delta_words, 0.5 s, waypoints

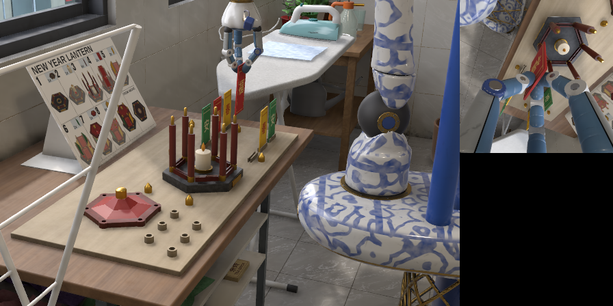R 36 372 1515, 2 100 0, -94 2 35, 1, tips 0 -10 147, 7 4 147, -6 4 147. Base. Camera 671, 1 36 93, 100 -3 0

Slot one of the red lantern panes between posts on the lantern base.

R left 10 down 103 near 18 tipnear 1 close 1t500509496i495494496m506492495 B500500500
